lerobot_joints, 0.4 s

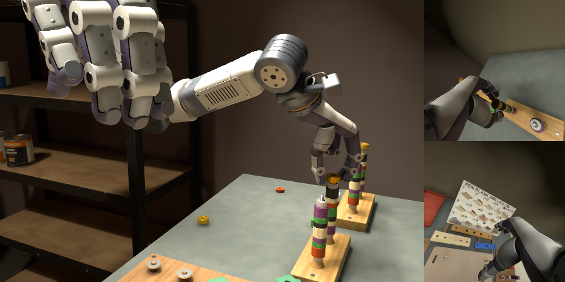R joints 79 6 -67 80 -140 94 -118, 634 53 355, 0 0 -100, 100 0 0, 96, tips 15 -12 123, 21 106 124, 4 106 125, -13 107 122, -28 104 102. L joints 19 35 3 90 1 -93 60, 538 538 151, 1 0 -100, -35 -94 0, 33, tips 15 -23 125, 24 -70 125, 7 -71 126, -10 -40 66, -22 -39 59. Torso joints 854. Camera 870 -72 387, -70 67 -25, 69 72 0
{"right_j1.pos": 79.1, "right_j2.pos": 5.5, "right_j3.pos": -66.6, "right_j4.pos": 80.2, "right_j5.pos": -139.8, "right_j6.pos": 94.1, "right_j7.pos": -117.7, "right_grip.pos": 100, "right_thumb_x.pos": 15.0, "right_thumb_y.pos": -12.0, "right_thumb_z.pos": 123.1, "right_index_x.pos": 21.1, "right_index_y.pos": 105.6, "right_index_z.pos": 124.2, "right_middle_x.pos": 4.0, "right_middle_y.pos": 106.3, "right_middle_z.pos": 125.3, "right_ring_x.pos": -12.5, "right_ring_y.pos": 106.7, "right_ring_z.pos": 121.6, "right_little_x.pos": -28.1, "right_little_y.pos": 104.4, "right_little_z.pos": 102.2, "left_j1.pos": 19.2, "left_j2.pos": 34.9, "left_j3.pos": 3.0, "left_j4.pos": 89.7, "left_j5.pos": 0.7, "left_j6.pos": -93.0, "left_j7.pos": 59.5, "left_grip.pos": 34, "left_thumb_x.pos": 14.9, "left_thumb_y.pos": -22.8, "left_thumb_z.pos": 124.7, "left_index_x.pos": 24.0, "left_index_y.pos": -70.4, "left_index_z.pos": 125.1, "left_middle_x.pos": 6.5, "left_middle_y.pos": -70.9, "left_middle_z.pos": 125.6, "left_ring_x.pos": -9.6, "left_ring_y.pos": -39.8, "left_ring_z.pos": 66.1, "left_little_x.pos": -21.5, "left_little_y.pos": -39.3, "left_little_z.pos": 59.4, "t1.pos": 854.2}

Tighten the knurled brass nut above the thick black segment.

{"right_j1.pos": 79.1, "right_j2.pos": 5.5, "right_j3.pos": -66.5, "right_j4.pos": 80.2, "right_j5.pos": -139.8, "right_j6.pos": 94.1, "right_j7.pos": -117.7, "right_grip.pos": 100, "right_thumb_x.pos": 14.9, "right_thumb_y.pos": -12.0, "right_thumb_z.pos": 123.1, "right_index_x.pos": 21.1, "right_index_y.pos": 105.6, "right_index_z.pos": 124.3, "right_middle_x.pos": 3.9, "right_middle_y.pos": 106.3, "right_middle_z.pos": 125.3, "right_ring_x.pos": -12.6, "right_ring_y.pos": 106.7, "right_ring_z.pos": 121.6, "right_little_x.pos": -28.1, "right_little_y.pos": 104.3, "right_little_z.pos": 102.2, "left_j1.pos": 20.0, "left_j2.pos": 34.5, "left_j3.pos": 2.5, "left_j4.pos": 89.1, "left_j5.pos": -0.6, "left_j6.pos": -94.0, "left_j7.pos": 60.7, "left_grip.pos": 29, "left_thumb_x.pos": 14.9, "left_thumb_y.pos": -27.8, "left_thumb_z.pos": 124.7, "left_index_x.pos": 24.0, "left_index_y.pos": -67.4, "left_index_z.pos": 126.1, "left_middle_x.pos": 6.6, "left_middle_y.pos": -66.9, "left_middle_z.pos": 125.6, "left_ring_x.pos": -9.6, "left_ring_y.pos": -39.8, "left_ring_z.pos": 66.2, "left_little_x.pos": -21.5, "left_little_y.pos": -38.8, "left_little_z.pos": 59.6, "t1.pos": 854.2}
